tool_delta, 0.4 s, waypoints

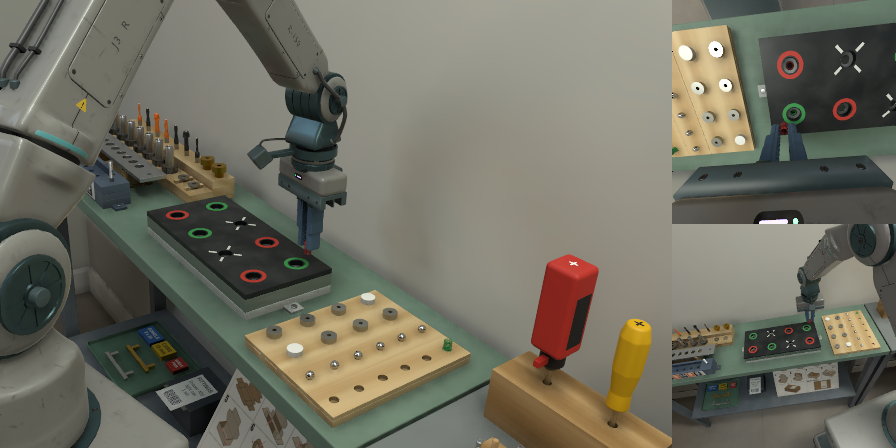R -12 460 943, 0 100 0, -60 0 80, 11. Base. Camera 552, 3 42 91, 100 -6 0

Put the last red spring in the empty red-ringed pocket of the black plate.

R508584503500500500496
